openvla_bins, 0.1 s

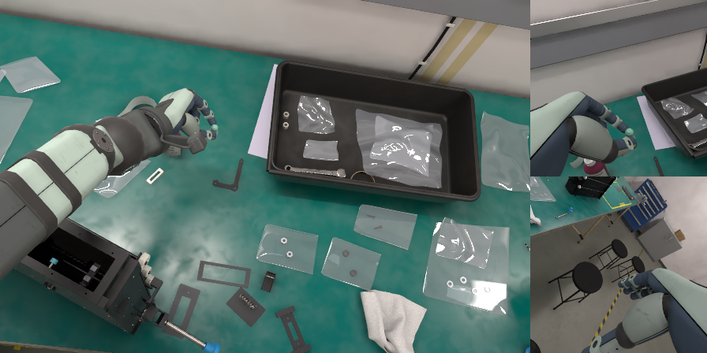R -2 439 421, -14 37 92, 99 14 9, 81, tips 13 -10 103, 18 89 104, 3 90 105, -11 90 102. L -83 -75 789, 51 31 81, 4 93 -37, 2, tips 12 -29 104, 13 -50 105, 5 -38 55, -9 -35 49. Camera 883, 14 -37 -92

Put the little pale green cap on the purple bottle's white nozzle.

128 128 128 128 128 128 255 128 128 128 128 128 128 128 128 128 128 128 128 112 120 134 127 134 139 0 128 128 128 128 128 128 128 128 128 128 128 128
